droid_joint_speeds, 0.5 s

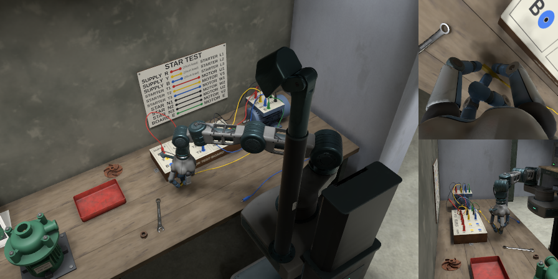R joints 72 -119 77 25 -10 74 151, 473 274 812, 0 7 -100, -7 -100 -7, 0, tips 0 -32 158, 23 0 161, 0 -24 98, -1 0 152. Torso joints 566. Base. Camera -532 624 2006, 67 -32 -67, -49 -87 -7

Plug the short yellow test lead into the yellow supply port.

[0.00, 0.00, 0.00, 0.00, 0.00, 0.00, 0.00, 1.00, 0.000, 0.035, -0.003, 0.000, 0.000, 0.000, 0.000, 0.000, 0.000, 0.002, 0.000, 0.000, 0.000, 0.000, 0.000, 0.000]
